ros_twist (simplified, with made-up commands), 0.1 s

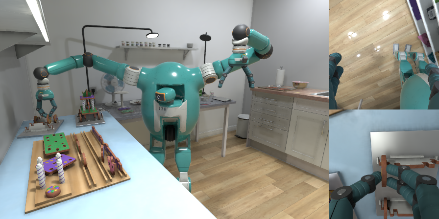R 192 -709 107, 0 1 -100, 33 -94 -1, 4, tips 0 -11 145, 12 11 146, -12 9 147. L 317 314 299, 0 0 -100, 0 -100 0, 126, tips 0 75 145, 12 -74 147, -12 -74 147. Base. Camera 1250 3 414, -97 -3 -25, -3 100 0

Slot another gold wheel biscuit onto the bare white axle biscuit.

right_twist: {linear: {x: 0.000, y: -0.001, z: -0.012}, angular: {x: -0.06, y: 0.00, z: 0.05}}
right_gripper: {position: 0.000}
right_thumb: {thumb_x: 0.000, thumb_y: 0.000, thumb_z: 0.000}
right_index: {index_x: 0.000, index_y: 0.000, index_z: 0.000}
right_middle: {middle_x: 0.000, middle_y: 0.000, middle_z: 0.000}
left_twist: {linear: {x: 0.000, y: 0.000, z: 0.000}, angular: {x: 0.00, y: 0.00, z: 0.00}}
left_gripper: {position: 0.126}
left_thumb: {thumb_x: 0.000, thumb_y: 0.000, thumb_z: 0.000}
left_index: {index_x: 0.000, index_y: 0.000, index_z: 0.000}
left_middle: {middle_x: 0.000, middle_y: 0.000, middle_z: 0.000}
cmd_vel: {linear: {x: 0.000, y: 0.000}, angular: {z: 0.00}}
